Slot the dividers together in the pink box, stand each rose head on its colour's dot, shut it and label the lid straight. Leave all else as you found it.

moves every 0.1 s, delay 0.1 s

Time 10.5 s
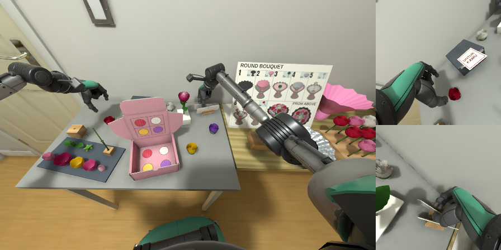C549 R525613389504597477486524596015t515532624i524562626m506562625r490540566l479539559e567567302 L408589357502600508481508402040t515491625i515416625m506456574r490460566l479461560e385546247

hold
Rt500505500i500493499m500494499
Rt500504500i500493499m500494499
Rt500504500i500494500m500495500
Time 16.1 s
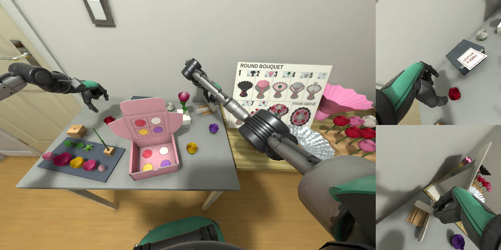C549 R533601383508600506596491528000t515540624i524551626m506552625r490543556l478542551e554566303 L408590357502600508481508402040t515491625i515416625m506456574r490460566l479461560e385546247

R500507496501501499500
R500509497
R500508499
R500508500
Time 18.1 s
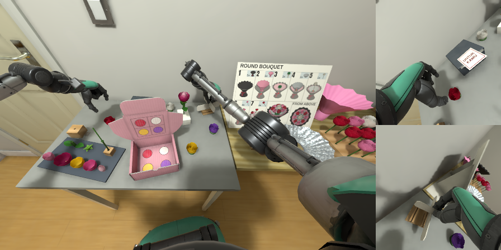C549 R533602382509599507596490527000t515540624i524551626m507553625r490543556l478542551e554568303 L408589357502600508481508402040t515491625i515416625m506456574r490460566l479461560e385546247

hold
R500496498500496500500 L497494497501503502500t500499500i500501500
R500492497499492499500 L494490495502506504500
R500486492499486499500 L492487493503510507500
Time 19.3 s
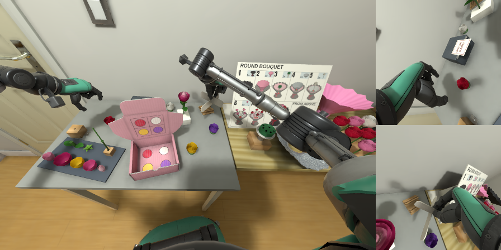C549 R531582366507599507567490574000t515540624i524551626m507553625r490543556l478542551e583559301 L402587353480594529442512420038t515490625i515417625m506456574r490460566l479461560e381546239

R495473474498480500500 L505518501506515510500
R495474474498480500500 L510523504505515510500
R494476475497481500500 L514529505504515510500
R493477476497480499500e514488496 L515530505504512509500
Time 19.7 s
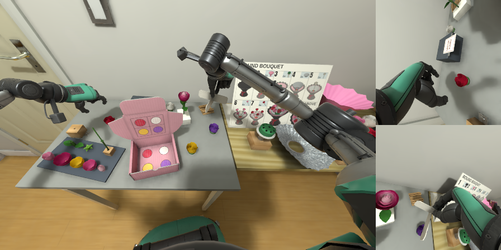C549 R529572357506600507547491588000t515540625i524551626m507553625r490543556l478542551e589556299 L403593354474588540427509432038t515490625i515417625m506456574r490460566l479461560e381548239

R492479478498480499500e516482496 L512527503504509509500
R492481478498481500500e515483495 L507518502503506507500
R492483477498481500500 L504510500502504505500
R491484478497480500500 L501504500501501503500
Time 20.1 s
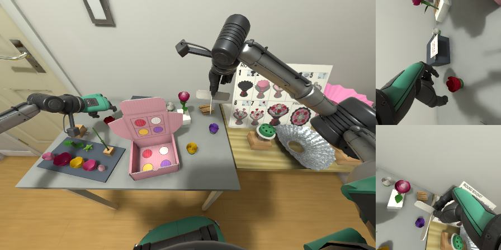C549 R526563346505600506517493598000t515540625i524551626m507553625r490543556l478542551e596550297 L408604357469582548417501444038t515490625i515417625m506456574r490460566l479461560e383552241

R490486478497480500500
R489487478498481500500
R487490477498481500500
R486492476498480500500
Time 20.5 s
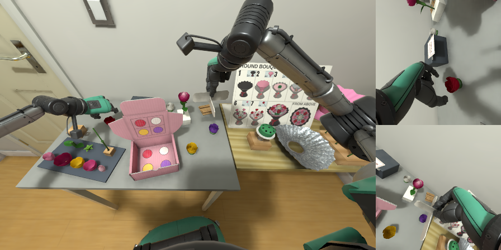C549 R522558337504600505489496599000t515540625i524551626m507553625r490543556l478542551e598549296 L408605357467581549417500445038t515490625i515417625m506456574r490460566l479461560e383553241

R484494475498480500500
R482496473498480500500
R479499472497480501500
R477503470497481501500
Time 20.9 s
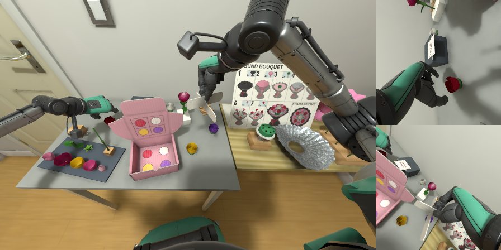C549 R515556327504600503462498592000t515540625i524551626m507553625r490543556l478542551e597549296 L408605357467581549417500444038t515490625i515417625m506456574r490460566l479461560e383553241

R475506469498481501500
R474509469499480501500t504517493i498491496m498491495
R472512471499480501500
R471516474498480501500
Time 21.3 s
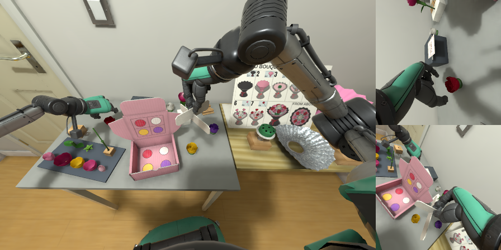C549 R504558314502600502438500578000t516540624i524551626m506552625r490543556l478542551e592553298 L408605357467581549417500444038t515490625i515417625m506456574r490460566l479461560e383553241

R471519478498480502500e488511503
R471521483499480502500
R472522487500481502500e487519500
R473523493500481503500e487522498
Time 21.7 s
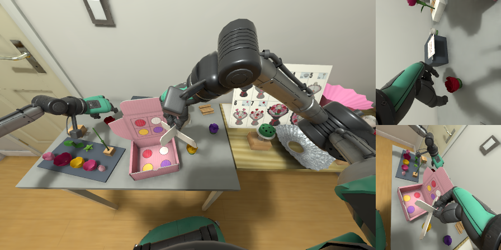C549 R492566306500600501418500558000t516540624i524551626m506552625r490543556l478542551e587558299 L408605356467581549417500444038t515490625i515417625m506456574r490460566l479461560e383553241

R474524497500480503500
R476525502500480503500t502516494m500492496
R478524504500481503500
R481523506501481503500
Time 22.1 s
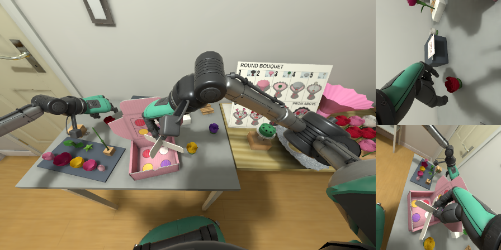C549 R483575305498600500407498536000t516540624i524551626m506552625r490543556l478542551e583564299 L408604356467581549417500444038t515490625i515417625m506456574r490460566l479461560e383552241

R483522507501481503500
R485521507502481503500
R488518507502481503500
R492514505502482503500
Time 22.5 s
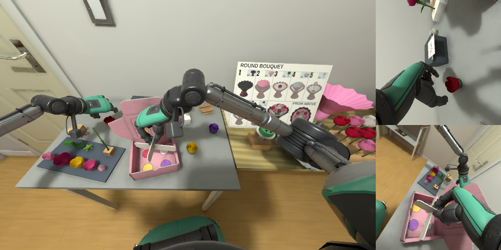C549 R475584307494600500401494510000t516540624i524551626m506552625r490543556l478542551e580568298 L408604356467581549417500444038t515490625i515417625m506456574r490460566l479461560e383552241

R495511503502485502500
R498507501502489502500
R499504501502493501500
hold
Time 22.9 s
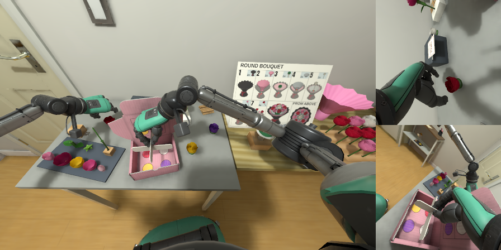C549 R473589309491600501401492488000t516540624i524551626m506552625r490543556l478542551e578570298 L408604356467581549417500444038t515490625i515417625m506456574r490460566l479461560e383552241

R500500500500499500500
hold
hold
R500506501500497500500
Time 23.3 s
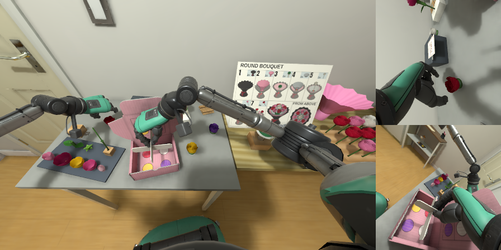C549 R473590309491600502402491485000t516540624i524551626m506552625r490543556l478542551e578570298 L408604356467581549417500444038t515490625i515417625m506456574r490460566l479461560e383552241

R499513502500495499500
R499520502500496499500
R499524501500498500500
R500526499
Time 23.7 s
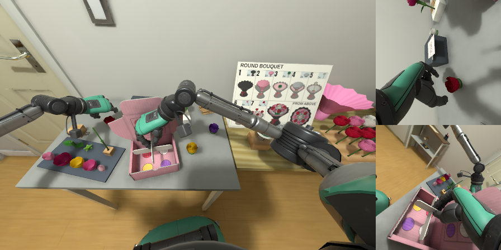C549 R472594310492600501402492480000t516540624i524551626m506552625r490543556l478542551e577571297 L408604356467581549417500444038t515490625i515417625m506456574r490460566l479461560e383552241

R501525499
R501520499500500500500
R500515500
R500510500
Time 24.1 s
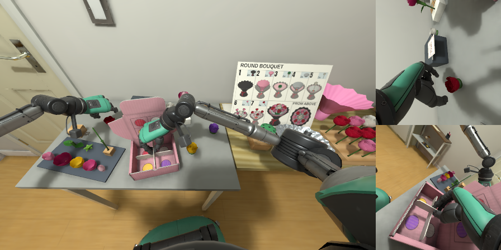C549 R472605310491600501402492479000t516540624i524551626m506552625r490543556l478542551e578575294 L408604356467581549417500444038t515490625i515417625m506456574r490460566l479461560e383552241

R500508500
hold
hold
hold
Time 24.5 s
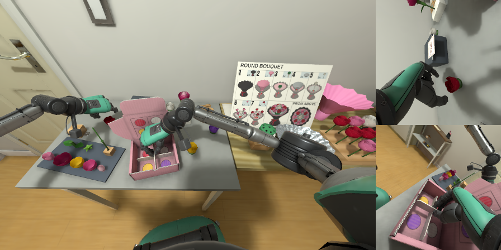C549 R472608310491600501403492479000t516540624i524551626m506552625r490543556l478542551e578576293 L408604356467581549417500444038t515490625i515417625m506456574r490460566l479461560e383552241

hold
hold
R500502500
R500504500
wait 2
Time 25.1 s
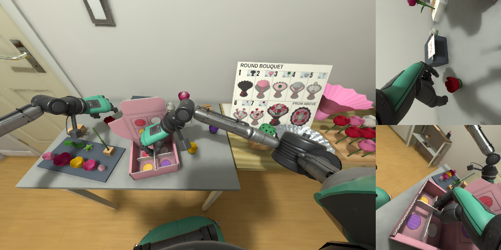C549 R472608310491600501403492479000t516540624i524551625m506552625r490543556l478542551e578576293 L408604356467581549417500444038t515490625i515417625m506456574r490460566l479461560e383553241

hold
Rt501508497i498495498m499496498 L500500500
Rt500501500i500499500m500499500
Rt500499500i500501500m500501500
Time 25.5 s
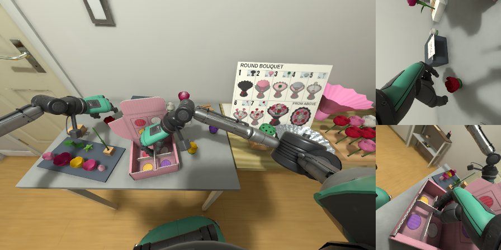C549 R472608310491600501403492479000t515539625i524552626m506552625r490543556l478542551e578576293 L408604356467581549417500444038t515490625i515417625m506456574r490460566l479461560e383553241

Rt500499500i500502500m500502500
Rt500499500i500502500m500503500
Rt500498500i500503500m500503500
Rt500494500i500507500m500506500r500498503l501498502
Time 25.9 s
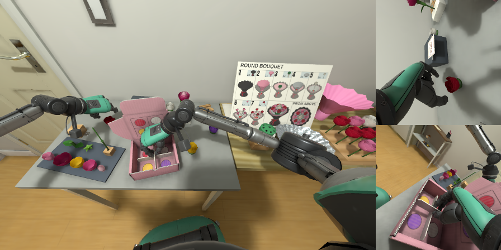C549 R472609310491600501402492479002t515538625i525554626m506555625r490543556l478542551e578576293 L408604356467581549417500444038t515490625i515417625m506456574r490460566l479461560e383552241

Rt500493500r500499503l500499503
Rt500493499i499505500r500498506l500498505
Rl500499503
hold
